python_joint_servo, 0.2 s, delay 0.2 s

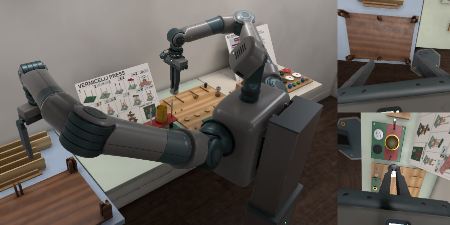R joints 119 42 -110 112 -70 82 -13, 548 -212 232, 0 0 -100, 98 -22 0, 15. L joints -16 123 20 97 122 -88 17, 501 520 341, 0 0 -100, 0 -100 0, 128. Torso joints 677. Base. Camera -373 969 1080, 52 -65 -56, -77 -64 3
right.servo_j([2.078, 0.730, -1.928, 1.948, -1.226, 1.435, -0.221])
right.gripper.move(0.015)
left.servo_j([-0.278, 2.150, 0.358, 1.697, 2.123, -1.527, 0.301])
left.gripper.move(0.128)
torso.move(0.677)
base.move(0.000, 0.000, 0.000)

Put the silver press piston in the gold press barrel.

right.servo_j([2.028, 0.544, -1.913, 1.923, -1.232, 1.353, -0.074])
right.gripper.move(0.009)
left.servo_j([-0.276, 2.150, 0.358, 1.697, 2.125, -1.529, 0.301])
